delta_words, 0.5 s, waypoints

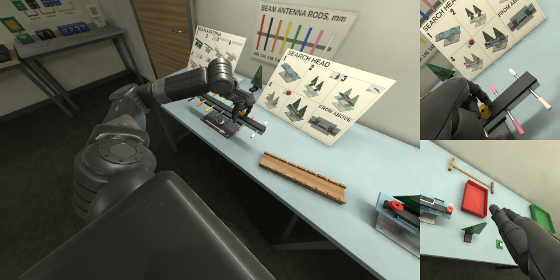R 544 220 -208, -1 99 -10, 93 5 38, 30, tips 56 104 75, 27 143 97, 4 153 102, -18 144 97, -40 123 85. L 115 392 426, 0 100 0, -80 0 -61, 31, tips 15 -15 124, 16 -79 125, 7 -43 74, -10 -40 66, -21 -39 59. Base. Head 45 50. Camera 541, -2 79 62, 100 3 0

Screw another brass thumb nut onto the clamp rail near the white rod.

R left 1 tipaway 0 close 1t500500500i500500500m500500500r500500500l500500500 L left 7 up 1 near 10 tipaway 0 close 5t499500499i499510499m500500500r500500500l500500500 B500500500
